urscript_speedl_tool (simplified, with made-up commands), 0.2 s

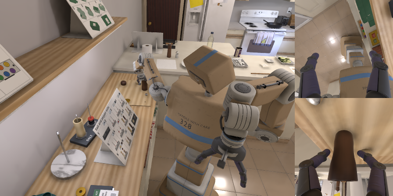R -23 830 1467, 17 85 50, -95 0 32, 70, tips 0 -43 146, 0 43 147. L 240 527 349, 0 100 0, -83 0 55, 126, tips 0 75 146, 0 -74 147. Base. Camera 902, 0 56 83, 100 -1 0

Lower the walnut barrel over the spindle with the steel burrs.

right: speedl(in_tool([-0.003, -0.003, 0.008, 0.00, 0.00, 0.00]), a=5)
right: rq_move(114)
right: set_thumb([0.000, 0.000, 0.000])
right: set_index([0.000, 0.000, 0.000])
left: speedl(in_tool([0.000, 0.000, 0.000, 0.00, 0.00, 0.00]), a=5)
left: rq_move(0)
left: set_thumb([0.000, 0.000, 0.000])
left: set_index([0.000, 0.000, 0.000])
set_base([0.000, 0.000, 0.00])
